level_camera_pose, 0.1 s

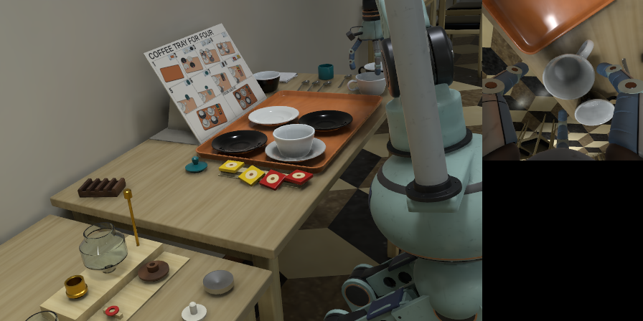R 383 445 1617, 1 100 -1, 1 1 100, 116, tips 0 -66 146, 57 34 147, -57 33 147. Base. Camera 1305, -4 41 91, 99 11 0
R596611654501600499501501600116t500500500i500500500m500500500 B500500500

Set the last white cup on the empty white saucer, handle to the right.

R597611657501600499501501600116i501500500
